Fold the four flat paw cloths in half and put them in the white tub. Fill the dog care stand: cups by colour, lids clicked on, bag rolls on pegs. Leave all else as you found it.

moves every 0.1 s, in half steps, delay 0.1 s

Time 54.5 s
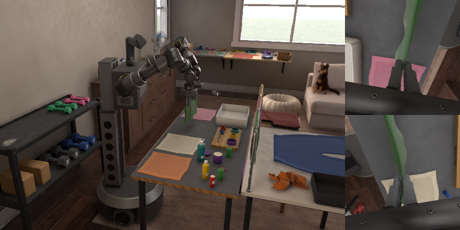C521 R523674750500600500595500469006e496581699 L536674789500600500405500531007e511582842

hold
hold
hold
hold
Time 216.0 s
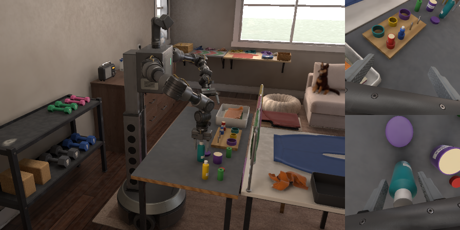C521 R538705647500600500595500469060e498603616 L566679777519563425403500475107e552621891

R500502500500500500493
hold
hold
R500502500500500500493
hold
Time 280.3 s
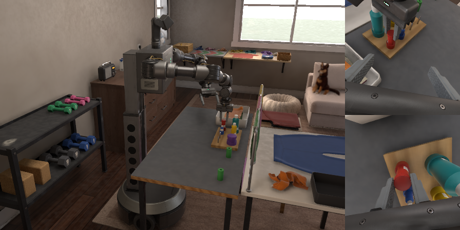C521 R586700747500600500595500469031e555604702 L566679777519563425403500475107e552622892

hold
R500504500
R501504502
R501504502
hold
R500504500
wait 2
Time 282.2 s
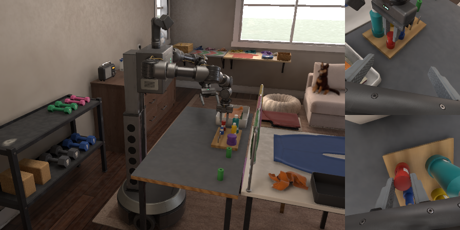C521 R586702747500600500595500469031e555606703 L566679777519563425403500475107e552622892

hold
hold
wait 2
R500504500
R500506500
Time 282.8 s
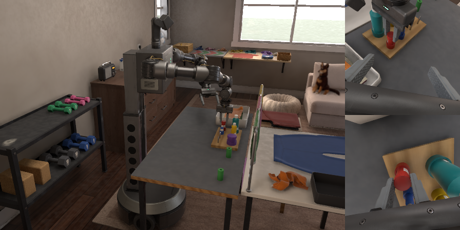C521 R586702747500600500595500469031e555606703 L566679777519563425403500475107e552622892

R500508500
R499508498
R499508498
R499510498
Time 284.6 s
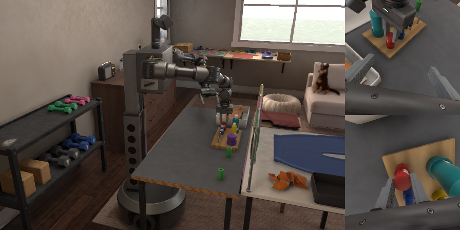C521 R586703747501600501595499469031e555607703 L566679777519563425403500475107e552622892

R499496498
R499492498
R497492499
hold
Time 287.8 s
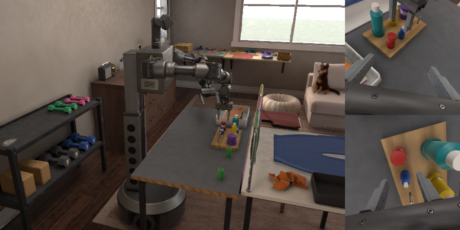C521 R583693735500600500595500469055e554599689 L566679778519563425403500475107e552622892

R481500399
R481502399
R484502395
R488506395
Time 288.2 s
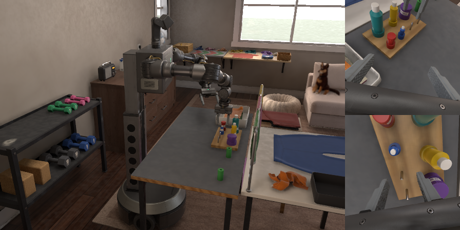C521 R579692715500600500595500469055e549596670 L566679778519563425403500475107e552622892

R493508399e464486431
R502514399
R512516400
R515520398
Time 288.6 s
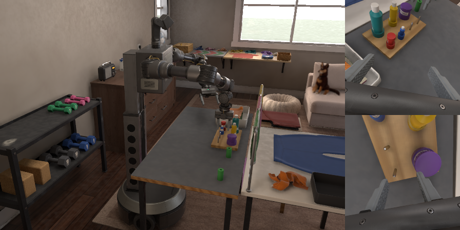C521 R577694694500600500595500469055e542595655 L566679777519563425403500475107e552622892

R514520401
R513522402
R512522409e479500470
R508526427e486500483
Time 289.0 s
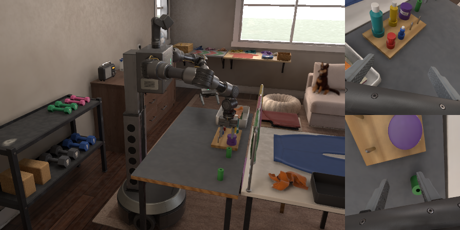C521 R580697673500600500595500469055e536598646 L566679777519563425403500475107e552622892

R506530444e492510486
R505528463e496510493
R503522473
R501512486
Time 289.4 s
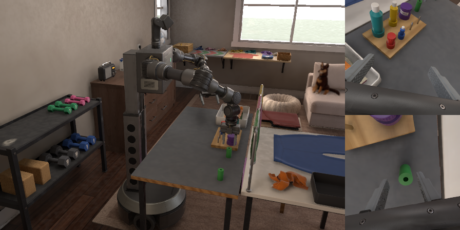C521 R582703661500600500595500469055e534600643 L566679777519563425403500475107e552622892

hold
hold
hold
hold
R502508499
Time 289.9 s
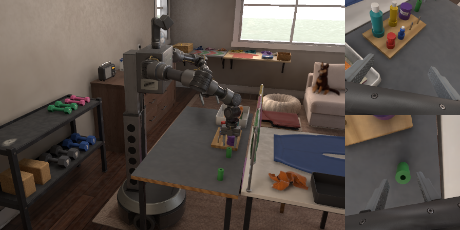C521 R582704659500600500595500469055e534601643 L566679777519563425403500475107e552622892

R500516500500500500497
R500526500
R500532500
R500534500
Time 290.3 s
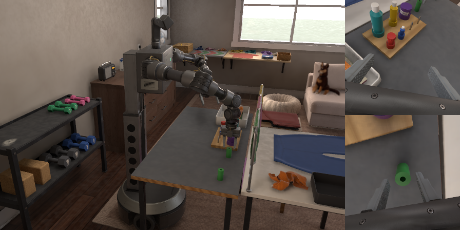C521 R582707659500600500595500469052e534603644 L566679777519563425403500475107e552622892

R502532499
R502526499
R500520500
R500512500500500500497
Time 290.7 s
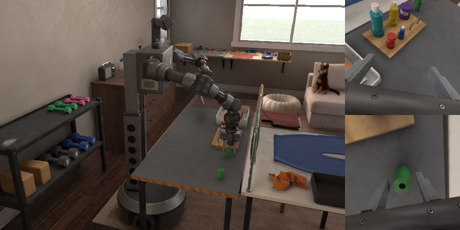C521 R582713658500600500595500469052e535607645 L566679777519563425403500475107e552622892

R500506500500500500497
hold
hold
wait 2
R500502500500500500496
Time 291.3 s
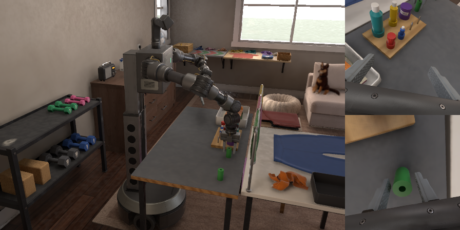C521 R582714659500600500595500469049e535608646 L566679777519563425403500475107e552622892

hold
R500502500500500500496
hold
R500502500500500500496
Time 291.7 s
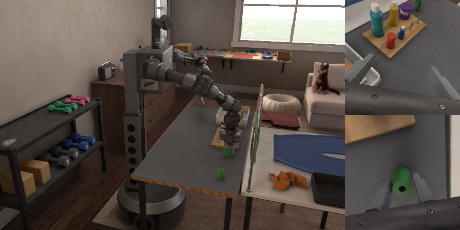C521 R582714659500600500595500469041e535608646 L566679777519563425403500475107e552622892

hold
R500502500500500500496
hold
R500502500500500500496
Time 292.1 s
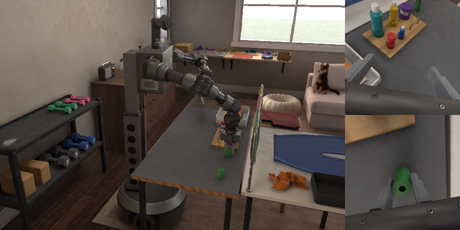C521 R582714659500600500595500469033e535608646 L566679777519563425403500475107e552622892

hold
R500502500500500500496
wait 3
R500492500
R500480500
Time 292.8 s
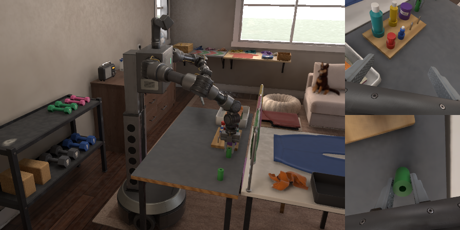C521 R582714659500600500595500469031e535608646 L566679777519563425403500475107e552622892

R500466500
R499458503
R497442515
R493430533
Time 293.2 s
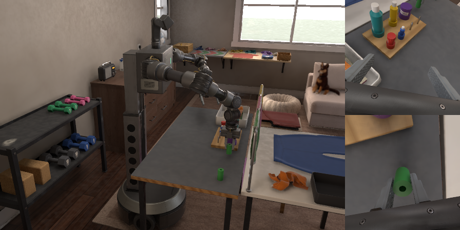C521 R582706659500600500595500469031e534604644 L566679777519563425403500475107e552622892

R489432551e499444498
R487446568e507452508
R489464584e515468519
R490482594e523482530
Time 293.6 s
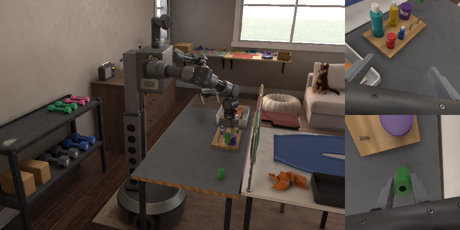C521 R580692673500600500595500469031e535594645 L566679777519563425403500475107e552622892

R490492599e529490541
R491492601e530490543
R490498590e527494542
R490502578e526496543
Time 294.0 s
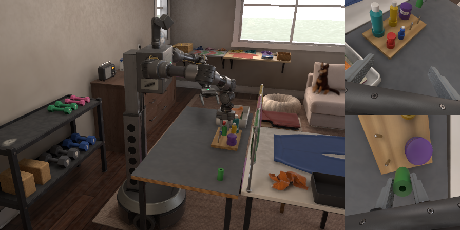C521 R578690690500600500595500469031e540593652 L566679777519563425403500475107e552622892

R493512566
R495514557
R496518555
R497516552
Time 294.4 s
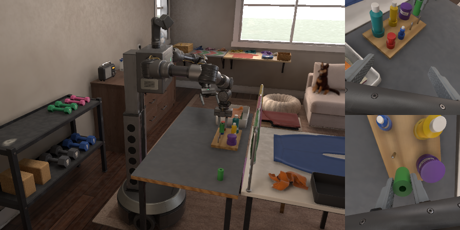C521 R576692704500600500595500469031e545595660 L566679777519563425403500475107e552622892

R496512543
R497510531
R500506516
R500504504
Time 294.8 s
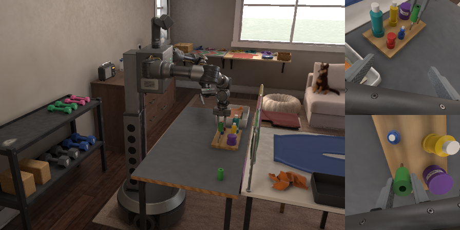C521 R576694712500600500595500469031e548597666 L566679778519563425403500475107e552622892

hold
hold
hold
R500504500
R499508498
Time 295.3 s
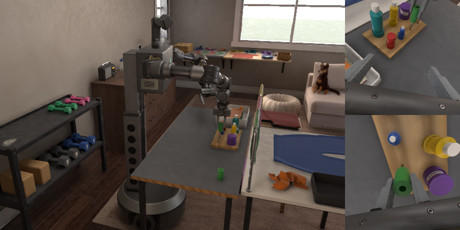C521 R576694712500600500595500469031e548598667 L566679777519563425403500475107e552622892

R497510499
R497510499
R498510501
R500510500
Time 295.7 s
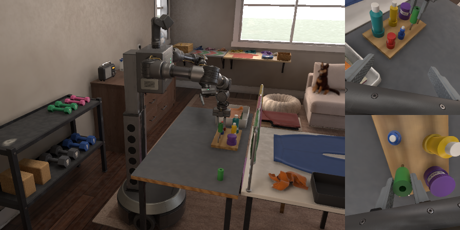C521 R576696712500600500595500469031e548599667 L566679777519563425403500475107e552622892

R500510500
R500508500
R500508500
R500508500
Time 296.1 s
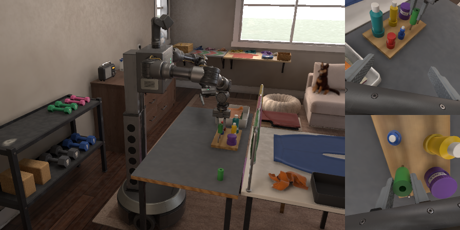C521 R576698712500600500595500469031e548600667 L566679777519563425403500475107e552622892

hold
R500504500
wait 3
R500508500
R500514500
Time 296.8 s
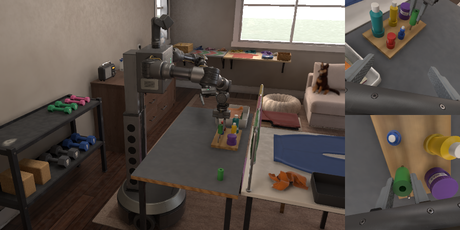C521 R576698712500600500595500469031e548600667 L566679777519563425403500475107e552622892

R500520500
R500522500
R500526500
R500526500
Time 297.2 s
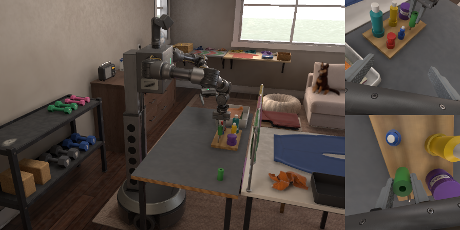C521 R576702712499600500595500469031e548603668 L566679777519563425403500475107e552622892

R500526500e503506505
R498524501e503504505
R500520500e502504504
R500514500e500502500
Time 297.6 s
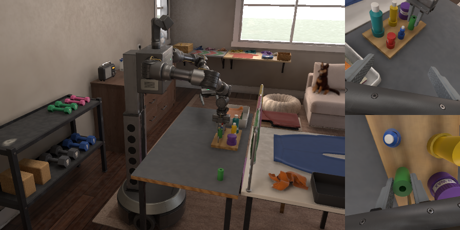C521 R576707712500600500595500469031e548606669 L566679777519563425403500475107e552622892

Re500498500
hold
R500502500
hold
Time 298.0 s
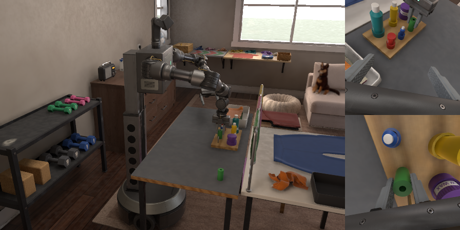C521 R576708712500600500595500469031e548607669 L566678777519563425403500475107e552622892

hold
R500502500500500500521
hold
hold
hold
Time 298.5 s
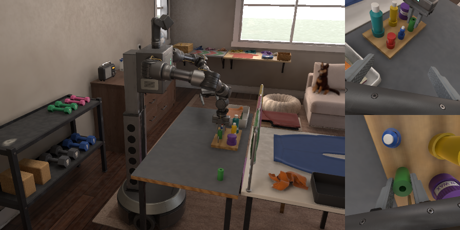C521 R575708712500600500595500469036e548607669 L566679777519563425403500475107e552622892

hold
hold
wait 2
R500492500
R500482500500500500503
